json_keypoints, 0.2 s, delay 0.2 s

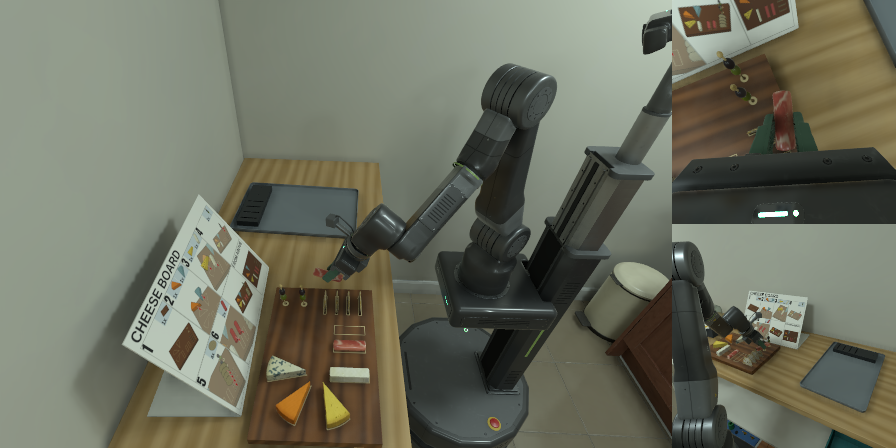R 529 139 103, 49 -17 -86, -31 -95 1, 23. Base. Camera 516 774 782, 0 -78 -63, -100 -2 2
{"arm": {"points": [470.8, 159.1, 205.8, 536.2, 159.8, 102.9, 522.8, 118.5, 103.3]}, "base": [0.0, 0.0, 0.000]}

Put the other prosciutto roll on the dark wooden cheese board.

{"arm": {"points": [422.9, 232.9, 210.2, 486.2, 247.6, 107.4, 483.0, 207.3, 107.6]}}
